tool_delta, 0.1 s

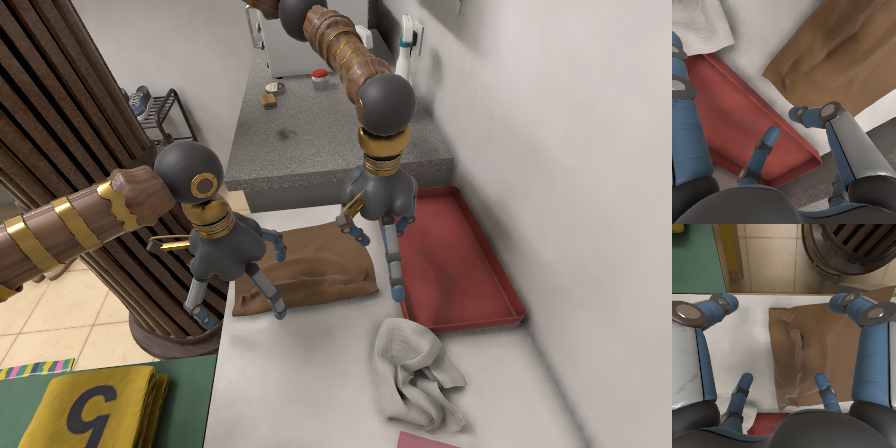R -204 526 325, 0 100 1, 62 0 78, 165, tips 0 -92 179, 92 0 179, 0 92 179, -92 0 179. L 59 491 411, 0 100 0, -99 0 -16, 26, tips 0 23 179, 146 0 158, 0 -23 179, -146 0 158. Base. Camera 1419, -4 74 68, 100 5 0

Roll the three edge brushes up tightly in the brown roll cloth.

R490504496500500499501t500500500i500500500m500500500r500500500 L489489485500500490499t500500500i501500500m500500500r500500500 B500500500
